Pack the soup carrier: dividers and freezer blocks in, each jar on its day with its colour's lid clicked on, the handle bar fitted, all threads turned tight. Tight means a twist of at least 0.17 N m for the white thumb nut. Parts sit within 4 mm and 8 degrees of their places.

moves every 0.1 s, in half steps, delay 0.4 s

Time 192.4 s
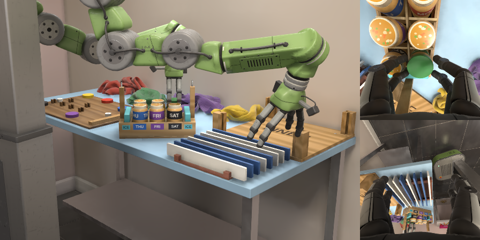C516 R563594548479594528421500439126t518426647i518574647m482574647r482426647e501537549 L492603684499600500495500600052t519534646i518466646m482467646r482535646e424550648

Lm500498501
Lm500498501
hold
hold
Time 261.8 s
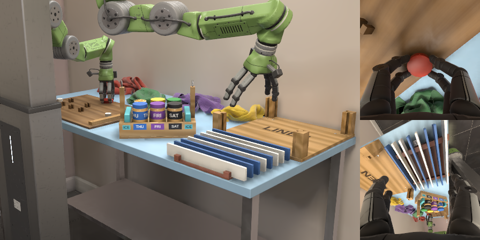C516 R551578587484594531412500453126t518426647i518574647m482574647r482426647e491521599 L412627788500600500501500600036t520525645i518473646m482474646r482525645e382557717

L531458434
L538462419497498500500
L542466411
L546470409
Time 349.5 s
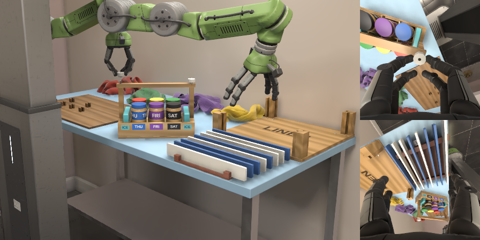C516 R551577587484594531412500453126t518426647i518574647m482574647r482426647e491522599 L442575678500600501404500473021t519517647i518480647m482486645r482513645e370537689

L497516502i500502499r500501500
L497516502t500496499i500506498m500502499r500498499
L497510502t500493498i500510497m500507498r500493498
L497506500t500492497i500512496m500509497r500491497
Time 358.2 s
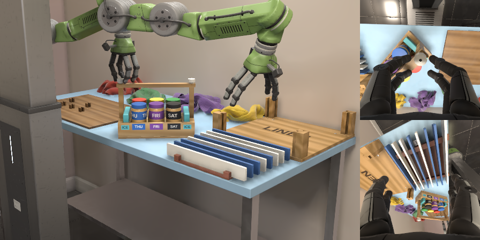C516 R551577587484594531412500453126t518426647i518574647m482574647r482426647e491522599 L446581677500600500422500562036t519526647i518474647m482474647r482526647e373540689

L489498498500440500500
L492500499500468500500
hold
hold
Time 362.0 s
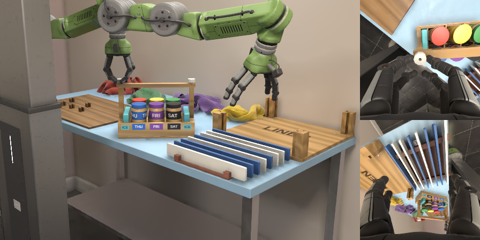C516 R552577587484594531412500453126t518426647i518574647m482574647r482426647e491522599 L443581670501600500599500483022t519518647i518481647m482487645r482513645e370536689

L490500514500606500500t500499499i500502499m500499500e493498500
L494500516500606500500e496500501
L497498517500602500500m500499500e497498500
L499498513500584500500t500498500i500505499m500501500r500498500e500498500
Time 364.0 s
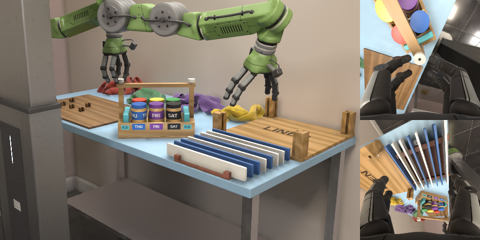C516 R551577587484594531412500453126t518426647i518574647m482574647r482426647e491522599 L439581676500600500457500410036t519526647i518474647m482474646r482525647e365536690

L501500484499396498500
L505498487500396500500e513504498
L506498488500396500500e515494497
L507500490500396500500e512494496
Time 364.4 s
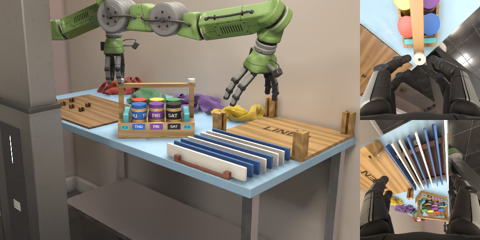C516 R551577587484594531412500453126t518426647i518574647m482574647r482426647e491522599 L439581673500600500515500401036t519526647i518474647m482474646r482526647e367540690

L511500492500394500500e515494497
L514498495499394498500e517498496
L514500500499396498500e517502496
L512500504500396500500e515500497
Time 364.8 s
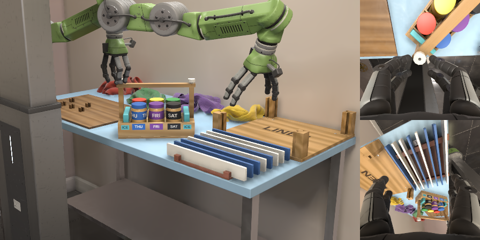C516 R551577587484594531412500453126t518426647i518574647m482574647r482426647e491522599 L441581670500600500580500440036t519526647i518474647m482474646r482526647e370541690

L513498505500396500500e515496497
L512498506500396500500e512498496
L510498510499394498500e510502497
L506500513499394498500e507502500
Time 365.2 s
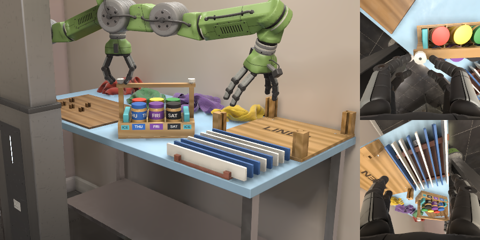C516 R551577587484594531412500453126t518426647i518574647m482574647r482426647e491522599 L444581669500600500600500505036t519526647i518474647m482474646r482526647e372540689

L503500515500396500500e507500500
L502500516500396500500e504500499
L499500516500394500500e500500500
L496498515500396500500e497498502
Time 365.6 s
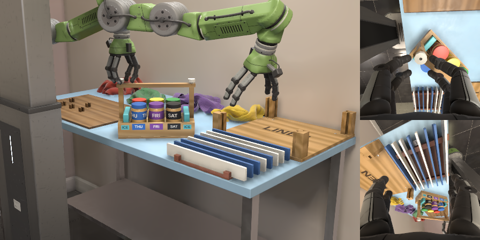C516 R552577587484594531412500453126t518426647i518574647m482574647r482426647e491522599 L447581671500600500567500574036t519526647i518474647m482474646r482526647e375540688

L492498516500396500500e494500502
L489500515500396500500e491502501
L486500512500396500500e490502503
L485498510500396500500e490500503
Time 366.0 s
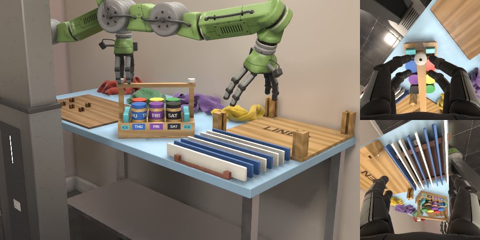C516 R551577587484594531412500453126t518426647i518574647m482574647r482426647e491522599 L448581674500600500494500600036t519526647i518474647m482474646r482526647e375540688

L484500509500394500500e487500502
L482500506502394499500e487498502
L481500501500400500500e487504502
L484498499500418500500
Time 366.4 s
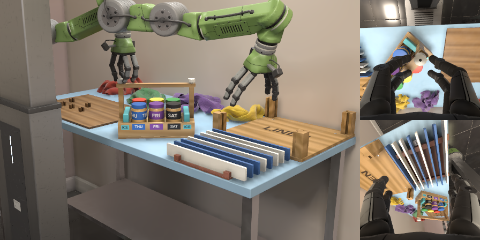C516 R551577587484594531412500453126t518426647i518574647m482574647r482426647e491522599 L446581677500600500426500567036t519526647i518474647m482474646r482526647e373540689

L487498499500440500500
L493500500500468500500
L497500500500490500500
hold
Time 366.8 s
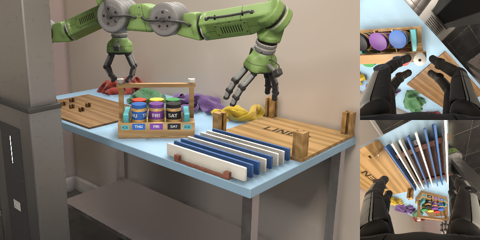C516 R551577587484594531412500453126t518426647i518574647m482574647r482426647e491522599 L443581678500600500401500488036t519526647i518474647m482474646r482526647e370541689

hold
L496500501
L496502501t500497500i500503500m500502500r500497500
Lt500495500i500505500m500504500r500495500
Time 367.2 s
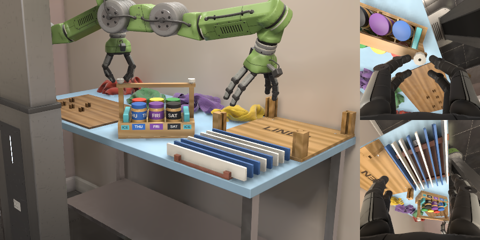C516 R551577587484594531412500453126t518426647i518574647m482574647r482426647e491522599 L442581678500600500405500468036t519526647i518474647m482474646r482526647e369542689

Lt500495500i500505500m500504500
Lt500495500i500505500m500504500r500495500
Li500504500m500504500r500496500
Lt500499500i500501500m500501500r500499500
L497500500500504500500t500497499i500506498m500505499r500495499
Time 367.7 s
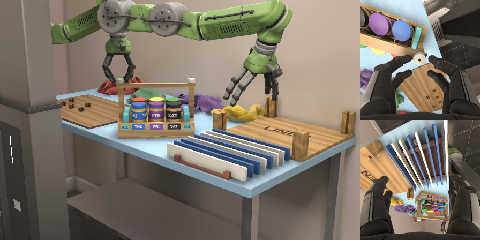C516 R551577587484594531412500453126t518426647i518574647m482574647r482426647e491522599 L442581678500600500405500468032t519523647i518476647m482475646r482524647e369542689

L500500500500522500500t500492497i500512496m500510497r500489496
L504498502500544500500t500489496i500517494m500515495r500485494
L508498501500572500500i500516494
L512498499500596500500t500490497i500516495m500507498r500494498
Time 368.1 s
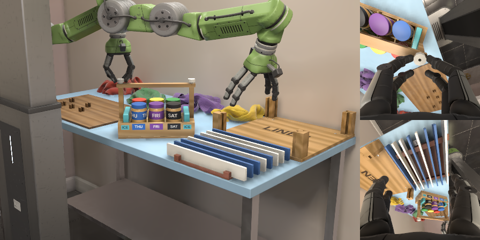C516 R552577587484594531412500453126t518426647i518574647m482574647r482426647e491522599 L442581678500600500405500468024t519519647i518479647m482479646r482519647e369542689

L514498495500604500500t500492498i500512497m500499501r500501502
L511498492499606498500t500494498i500509497m500495502r500505502
L509498489499606498500t500495498i500506498m500493502r500506502e506476498
L508500487500606500500t500496498i500504498m500493502r500506502e509484499
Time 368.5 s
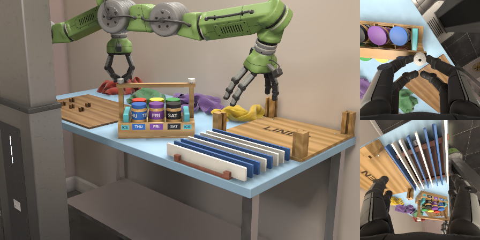C516 R551577587484594531412500453126t518426647i518574647m482574647r482426647e491522599 L444581678500600500400500509020t519518646i518481646m482492642r482506641e371540689

L505500487500606500500t500496499i500504499m500494502r500505502e510494497
L503498483500606500500t500497499i500503499r500504501e509500499
L500498483500604500500t500496499i500505499m500499501r500501501e506500498
L496498483500604500500e502500499
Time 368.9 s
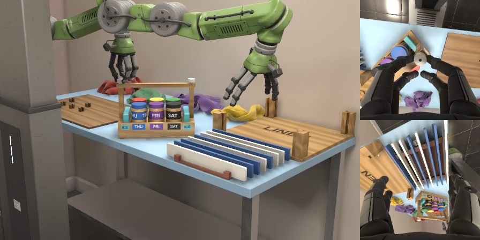C516 R551577587484594531412500453126t518426647i518574647m482574647r482426647e491522599 L447581677500600500437500578021t519519647i518481647m482488644r482511644e373536689

L493498483499606498500t500495499m500501500r500499500e499500498
L491498484499606498500i500504499e497502500
L488498486500606500500t500496499i500503499m500499500r500501500e496500501
L485500489500606500500i500502499r500502500e494500502
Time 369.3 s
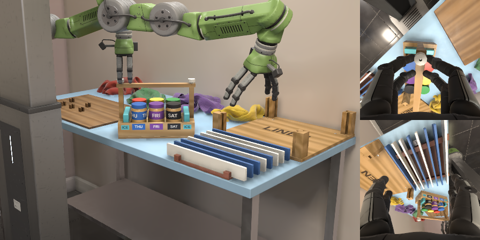C516 R551577587484594531412500453126t518426647i518574647m482574647r482426647e491522599 L448581674500600500511500599022t519519647i518481647m482483646r482515645e374536688

L483500490500606500500m500498500e491502501
L481500494500606500500t500497499m500498500r500502500e490502503
L480498497500606500500i500502499e488502504
L480498499500606500500e486502505
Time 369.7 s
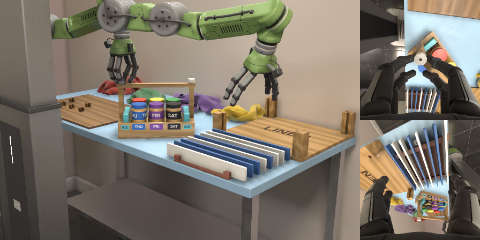C516 R551577587484594531412500453126t518426647i518574647m482574647r482426647e491522599 L446581671500600500579500562022t519519647i518481647m482484646r482514645e373536689

L481500504500606500500t499496499i500504499m500501500r500499500e486500505
L480500507500604500500t499495498i500507498m500504499r500497499e486500505
L484498509500606500500t499494498i500508498m500505499r500496499e488500504
L486500512500606500500i500507498m500503499e490498503
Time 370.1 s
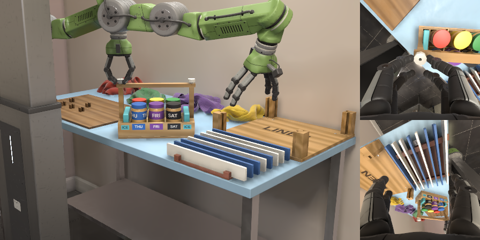C516 R552577587484594531412500453126t518426647i518574647m482574647r482426647e491522599 L443581670500600500599500487023t519519647i518481647m482482646r482516645e370536689

L489498515500606500500t500496499i500506499m500501500r500499500e491500501
L492498516500606500500t500497499i500505499m500498501r500502501e493502500
L496500515500606500500i500504499m500497501e496500501
L499500516502602499500t500497499i500503499r500503501e497498500
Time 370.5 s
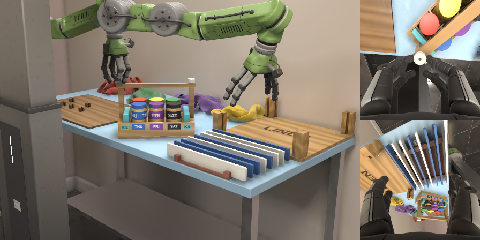C516 R551577587484594531412500453126t518426647i518574647m482574647r482426647e491522599 L440581671500600500560500420021t518518647i518481647m482485645r482514645e367536690

L499498513502584499500t500498499m500497500e500496500
L501498509500562500500i500502499m500499500
L501500504500534500500t500499500i500501500r500499500
Lt500501500i500499500m500501500r500499500
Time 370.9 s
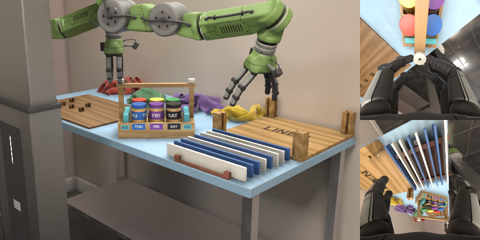C516 R551577587484594531412500453126t518426647i518574647m482574647r482426647e491522599 L439581674500600500496500400022t518518647i518480647m482484646r482514645e365536690

Lm500499500r500501500
Lt500502500i500498500r500502500
Lt500503500i500498500m500497500r500503500
Lt500506500i500495500m500494500r500507500
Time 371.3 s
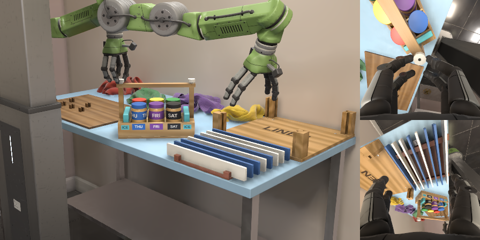C516 R551577587484594531412500453126t518426647i518574647m482574647r482426647e491522599 L439581676500600500450500413023t518518647i518480647m482482646r482516646e365535690

Lt500506500m500493501r500508501
Lr500507501
Lr500505501
L496498501500496500500i500500499
L495498496500478500500
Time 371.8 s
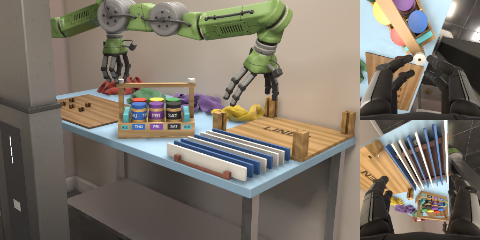C516 R551577587484594531412500453126t518426647i518574647m482574647r482426647e491522599 L439581676500600500450500413032t518523647i518476647m482478646r482520646e365535690

L495498493500456500500
L495500489500428500500
L495498486499406498500
L498500484499398498500
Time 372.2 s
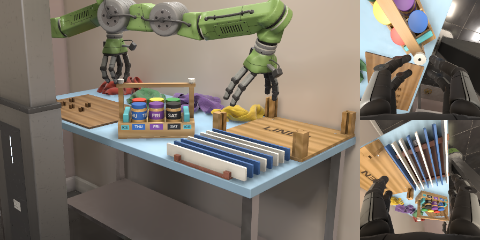C516 R551577587484594531412500453126t518426647i518574647m482574647r482426647e491522599 L439581676500600500453500412036t518526647i518474647m482475647r482526647e365535690

L501500484500396500500
L504500485500396500500e517510496
L505498487500394500500e515502497
L509498489500394500500e515498497
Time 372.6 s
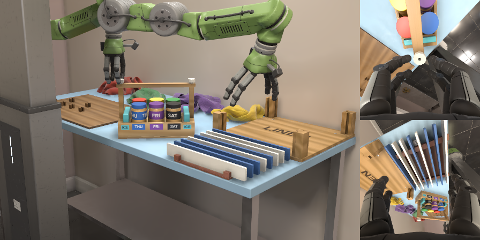C516 R551577587484594531412500453126t518426647i518574647m482574647r482426647e491522599 L439581674500600500509500400036t518526647i518474646m482474647r482526647e366540690

L511500492500396500500e515494497
L513498494499396498500e514494495
L512498496499396498500e514496495
L513500501500396500500e515500497
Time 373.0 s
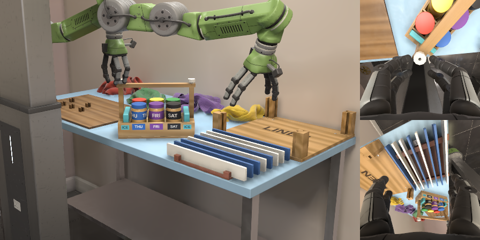C516 R551577587484594531412500453126t518426647i518574647m482574647r482426647e491522599 L440581670500600501577500436036t518526647i518474646m482474647r482526647e370541690

L513500505500394500500e515502497
L513500508499394498500e513502498
L510500510500396500500e510502497
L508498511500396500500e509500499
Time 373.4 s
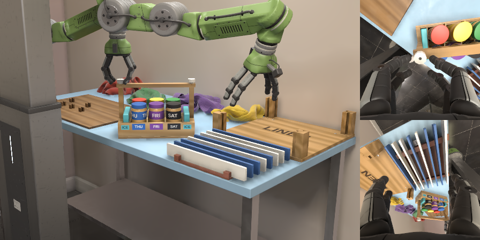C516 R551577587484594531412500453126t518426647i518574647m482574647r482426647e491522599 L443581669500600500600500499036t518526647i518474646m482474647r482526647e372540689

L505498514500396500500e504498499
L502500516500396500500e503498500
L500500514500398500500e501502502
L498498511500416500500e500502500
